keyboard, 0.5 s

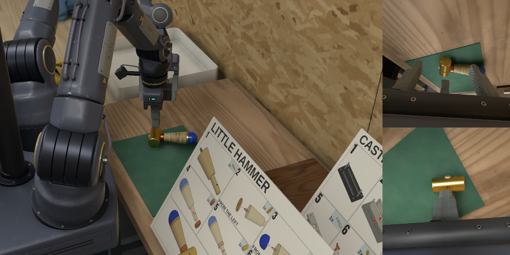R -80 846 1261, 1 100 0, 5 0 100, 0. L -78 829 1365, -2 86 -50, 100 0 -5, 80. Base. Camera 917, 1 56 83, 100 -2 0

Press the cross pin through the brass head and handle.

R> d12 r67 s26 z63
